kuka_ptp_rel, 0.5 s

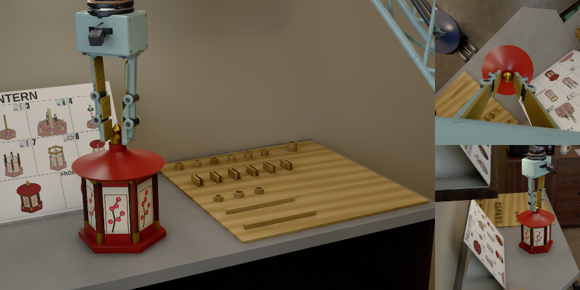R joints -30 35 78 0 66 -101, 781 424 240, 1 0 -100, 76 65 0, 38. Torso joints 13. Camera -580 852 675, 86 -41 -31, -44 -90 0

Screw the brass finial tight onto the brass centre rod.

PTP_REL {A1 0.06, A2 0.01, A3 -0.02, A4 0.11, A5 -0.01, A6 -1.09}
GRIP(0.0)
